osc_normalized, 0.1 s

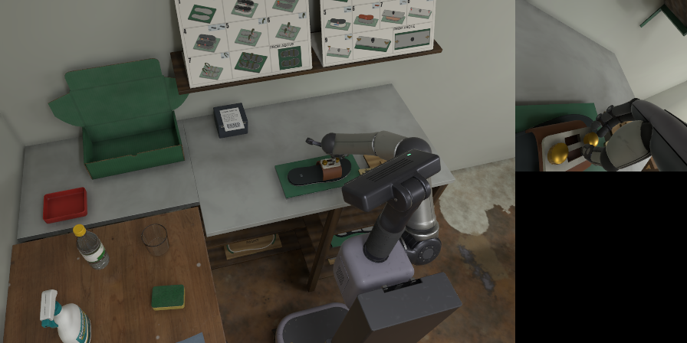R 491 -95 95, 0 0 -100, 56 -83 0, 20, tips 13 23 104, 20 57 106, 5 56 105, -8 34 51. Base. Camera -339 448 1274, 57 -17 -80, -26 -97 2

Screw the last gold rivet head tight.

[0.001, -0.003, -0.003, -0.002, -0.001, 0.343, 0.47, -0.006, -0.003, 0.006, 0.000, 0.000, 0.000, 0.000, 0.000, 0.000, 0.000, 0.002, 0.012, 0.000, 0.000, 0.000]
